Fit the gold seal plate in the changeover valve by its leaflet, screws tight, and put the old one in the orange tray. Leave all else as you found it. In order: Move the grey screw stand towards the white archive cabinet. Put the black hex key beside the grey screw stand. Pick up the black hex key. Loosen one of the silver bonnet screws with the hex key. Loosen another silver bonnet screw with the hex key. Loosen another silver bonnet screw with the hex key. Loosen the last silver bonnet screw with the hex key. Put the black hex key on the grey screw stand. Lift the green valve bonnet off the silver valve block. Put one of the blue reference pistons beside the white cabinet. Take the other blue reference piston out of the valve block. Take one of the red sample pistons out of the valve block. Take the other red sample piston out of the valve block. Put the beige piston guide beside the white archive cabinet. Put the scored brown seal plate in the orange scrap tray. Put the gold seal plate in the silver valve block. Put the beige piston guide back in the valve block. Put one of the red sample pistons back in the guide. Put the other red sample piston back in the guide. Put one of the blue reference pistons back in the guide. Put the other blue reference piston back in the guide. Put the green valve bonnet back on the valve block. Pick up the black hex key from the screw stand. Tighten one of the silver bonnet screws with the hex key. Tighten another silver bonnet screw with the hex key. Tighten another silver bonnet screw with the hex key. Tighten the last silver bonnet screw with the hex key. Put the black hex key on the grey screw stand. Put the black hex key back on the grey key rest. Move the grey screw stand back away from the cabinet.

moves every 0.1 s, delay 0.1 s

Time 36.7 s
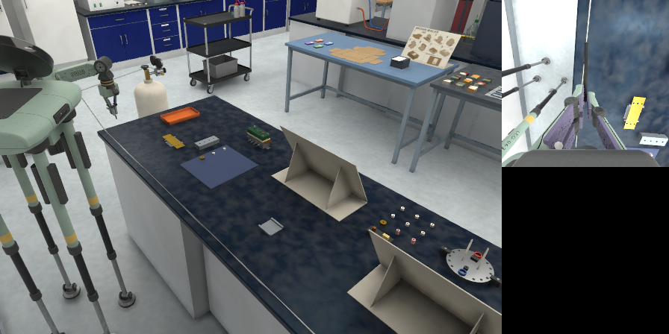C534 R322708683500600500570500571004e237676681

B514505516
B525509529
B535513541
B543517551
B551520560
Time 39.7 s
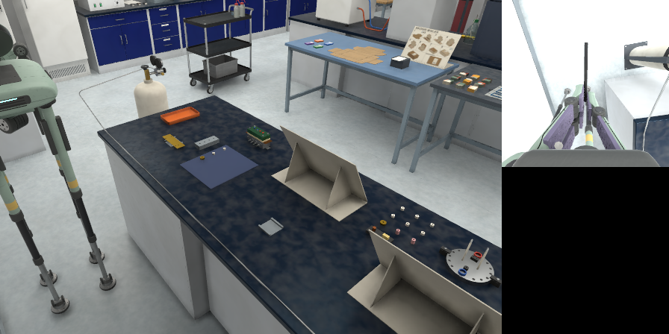C534 R188708747500600500590500544004e120678695

R500500500500536500500
R500500500500523500500
R500500500500510500500
R500500500e500499499
hold
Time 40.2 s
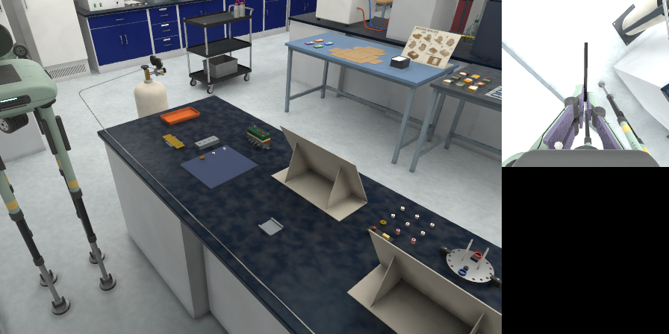C534 R188708747500600500600500496004e120680697

R500500500500500500500
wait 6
R501500500
hold
hold
hold
B501500500
B505500499
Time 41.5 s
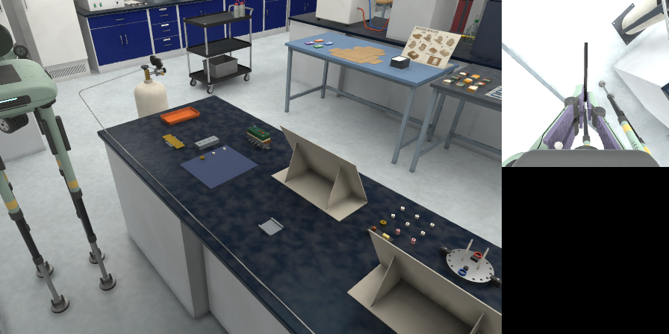C534 R188708747500600500600500495004e120679697

B512501498
B519502498
B525502498
B531502497
B538502496
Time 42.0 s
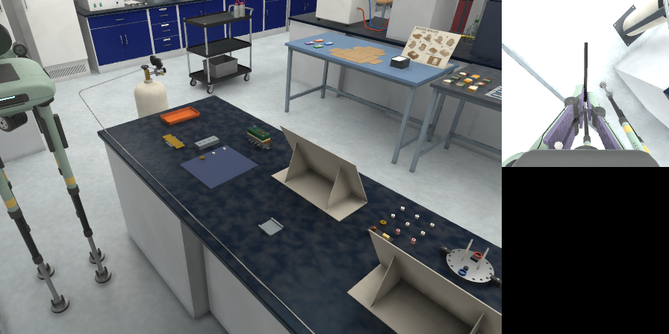C534 R184708753500600500600500494004e116679703

B543503495
B548504495
B554504494
B559504494
B562504494
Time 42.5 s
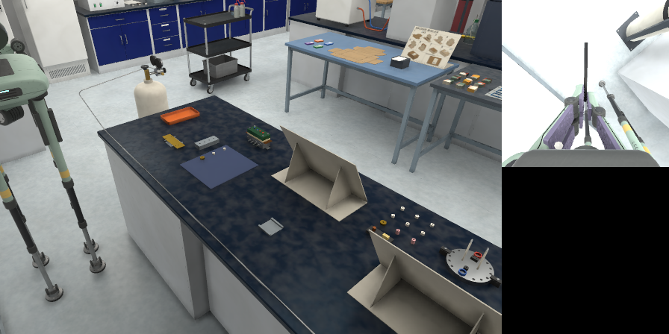C534 R171708771500600501600500493004e102679722

B564505494
B568505493
B569505492
B573505492
B574505492
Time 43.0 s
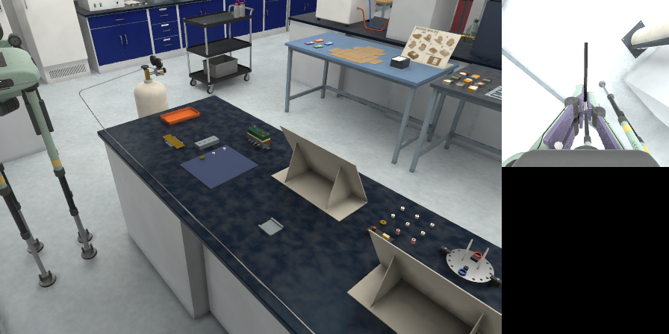C534 R152708799500600500600500490004e081679752

B575505493
B575506492
B574506492
B574505492
B572505493
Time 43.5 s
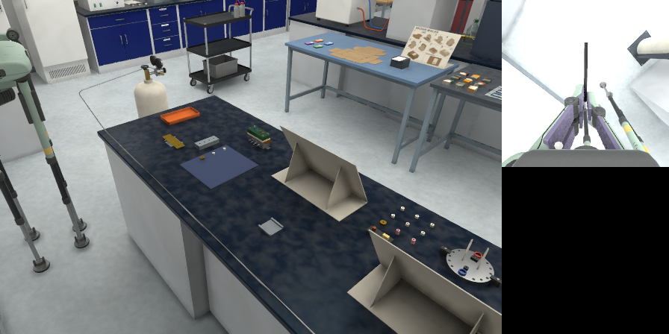C534 R131708832500600500599500487004e059679787

B571505493
B567505493
B564504493
B561504493
B558504494
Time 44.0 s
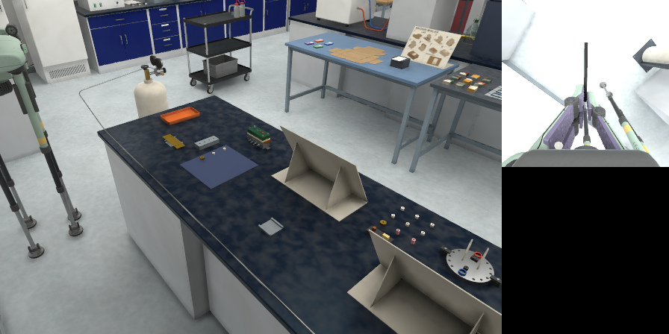C534 R113708862500600500599500485004e040679819

B552504495
B546504495
B541503496
B537503496
B531502497
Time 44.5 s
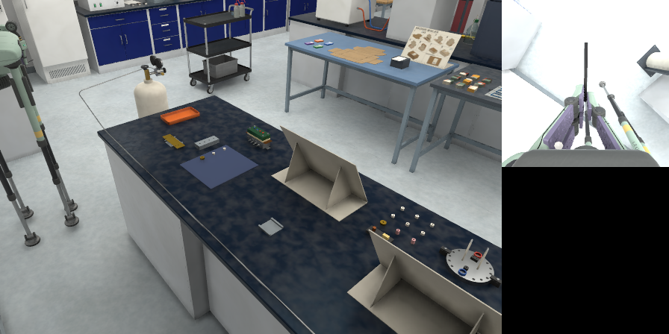C534 R100708885500600500598500483004e026679843

B524502497
B518501498
B511501499
B505500500
hold
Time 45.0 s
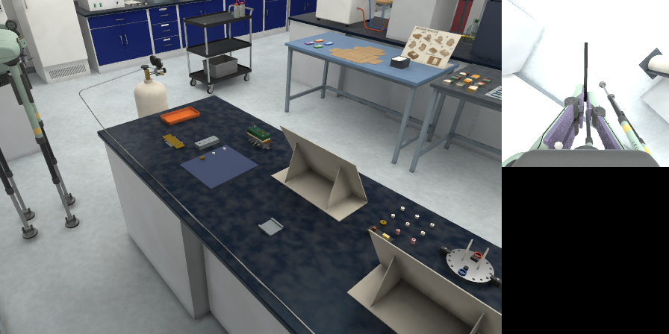C534 R094708896500600500598500482004e020679854

hold
hold
hold
hold
B504499497
B509498492
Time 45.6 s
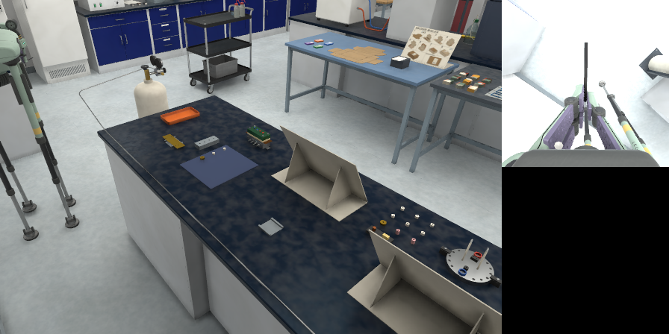C534 R094708896500600500598500482004e020679854

B514497488
B518496484
B523495480
B528494476
B533493472
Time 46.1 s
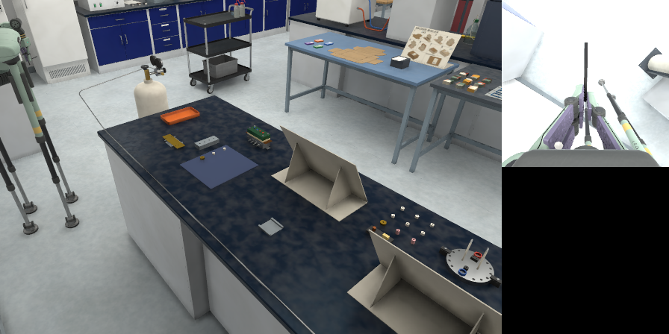C534 R098708904500600500597500477004e022679867

B537492468
B540491465
B544490462
B548488459
B552487455
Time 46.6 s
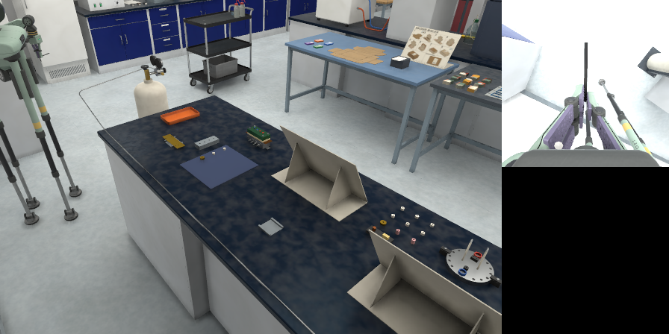C534 R110708926500600500594500466004e030679898

B556486451
B558486449
B561485447
B563484445
B566483442
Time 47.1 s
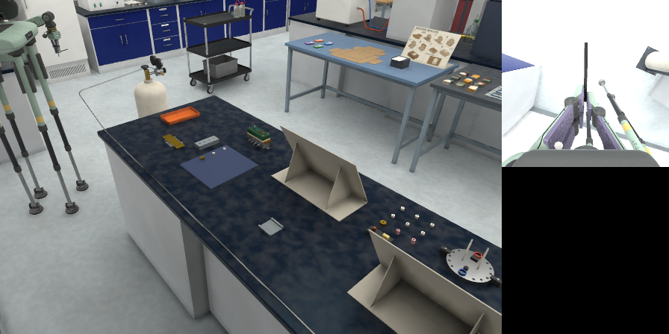C534 R133708955500600500586500449004e049679942

B569482440
B571482438
B573481436
B573481436
B574481435
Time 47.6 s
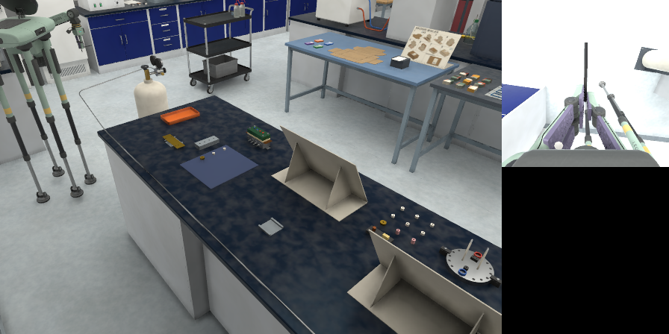C534 R167708985500600500573500432004e083679990

B573481436
B573481436
B574481436
B573481436
B572481437
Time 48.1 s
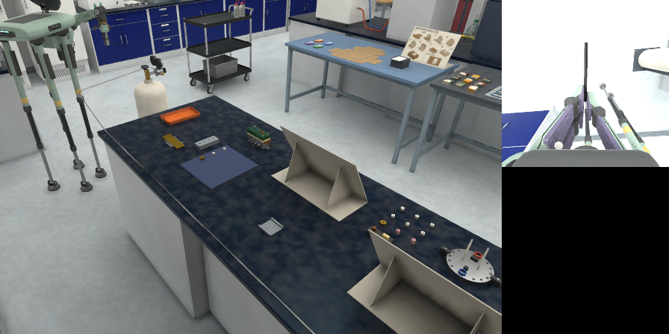C534 R211708999500600500554500416004e130679999

B571482438
B572482437
B571482438
B567483441
B565483443
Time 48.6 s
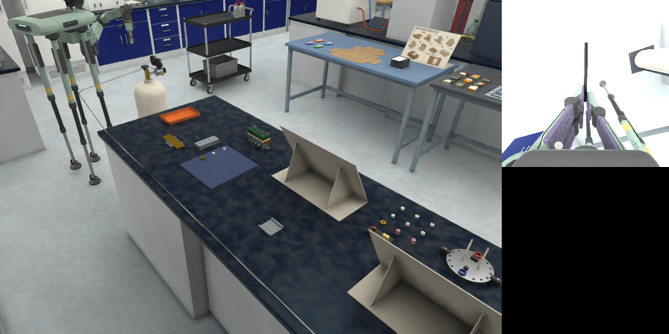C534 R257708999500600500533500406004e184679999

B563484445
B562485447
B558486450
B554487453
B550488456
